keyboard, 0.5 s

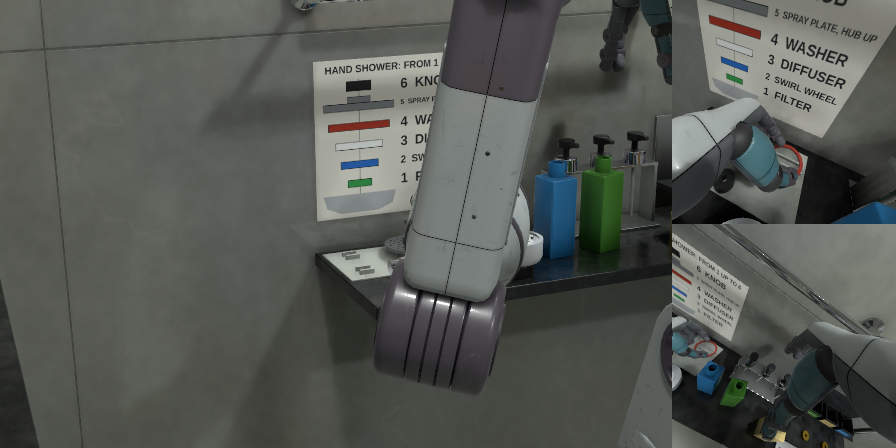R 440 261 1635, 0 100 0, -38 0 92, 119, tips 21 -14 152, 30 130 154, 6 130 155. L 188 503 1635, 40 71 58, 82 0 -57, 26, tips 22 -25 153, 22 -90 154, 9 -54 84. Camera 532, -1 29 96, 100 2 0

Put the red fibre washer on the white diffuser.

L> d3 r39 s7 x15 thumb 0 -1 0 middle 0 -1 -3
